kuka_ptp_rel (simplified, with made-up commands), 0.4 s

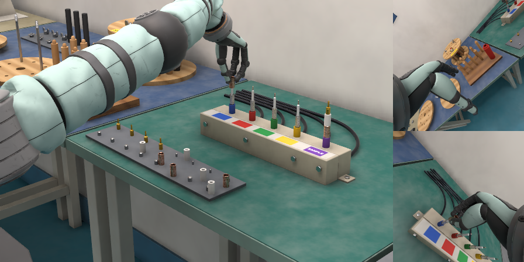R joints 116 23 -90 41 -117 74 -152, 730 -10 130, 0 0 -100, 100 -1 0, 4, tips 11 29 104, 20 44 105, 5 47 105. L joints -14 93 74 107 140 -122 61, 373 467 290, 0 0 -100, -100 0 0, 81, tips 13 10 103, 18 -89 104, 3 -90 105. Torso joints 164. Base. Camera -185 -946 544, 61 70 -38, 75 -66 -2

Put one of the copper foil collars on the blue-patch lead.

R: PTP_REL {A1 -2.79, A2 -0.11, A3 -0.79, A4 2.03, A5 -1.47, A6 -2.98, A7 3.88}
R: GRIP(0.0)
